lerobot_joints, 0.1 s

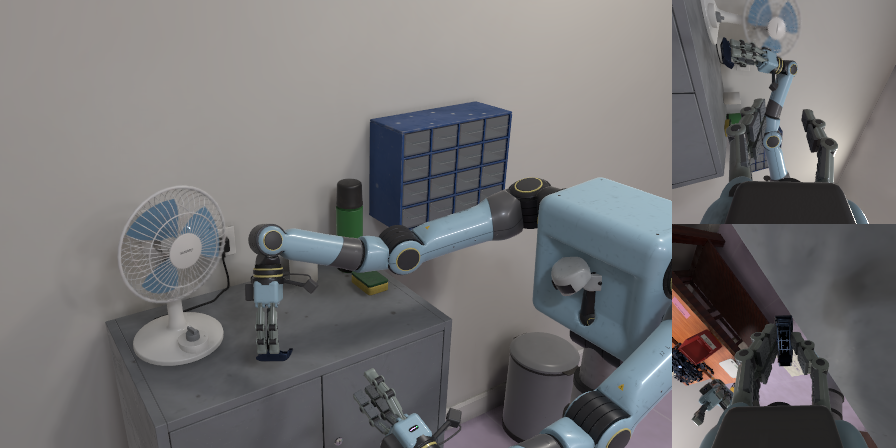R joints 77 13 36 26 -101 30, 714 -297 82, 20 34 -92, -53 -75 -39, 19. L joints 50 -5 47 107 -80 5, 644 -24 142, 9 -93 35, 5 36 93, 48. Torso joints 384. Camera 1153 756 870, -46 -79 -41, -86 50 -1
{"right_j1.pos": 76.6, "right_j2.pos": 12.6, "right_j3.pos": 36.5, "right_j4.pos": 26.3, "right_j5.pos": -100.8, "right_j6.pos": 30.0, "right_grip.pos": 18, "left_j1.pos": 50.2, "left_j2.pos": -5.1, "left_j3.pos": 47.2, "left_j4.pos": 106.8, "left_j5.pos": -80.4, "left_j6.pos": 5.2, "left_grip.pos": 46, "t1.pos": 383.7}

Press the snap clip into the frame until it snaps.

{"right_j1.pos": 78.9, "right_j2.pos": 12.6, "right_j3.pos": 34.1, "right_j4.pos": 11.6, "right_j5.pos": -106.0, "right_j6.pos": 29.1, "right_grip.pos": 0, "left_j1.pos": 50.3, "left_j2.pos": -5.1, "left_j3.pos": 47.1, "left_j4.pos": 106.8, "left_j5.pos": -80.5, "left_j6.pos": 5.1, "left_grip.pos": 46, "t1.pos": 383.6}
